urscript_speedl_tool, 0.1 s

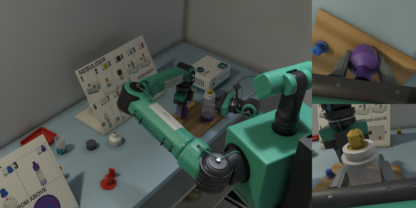R 235 1188 1604, -91 12 40, 40 -1 92, 51. L 138 1248 1604, 0 100 0, 38 0 92, 51. Camera 2139, 1 60 80, 100 -2 0

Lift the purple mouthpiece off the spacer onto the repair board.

speedl(in_tool([0.000, 0.000, 0.000, 0.00, 0.00, 0.00]), a=5) # right
rq_move(160) # right
speedl(in_tool([0.003, 0.002, 0.052, 0.00, 0.00, 0.05]), a=5) # left
rq_move(159) # left
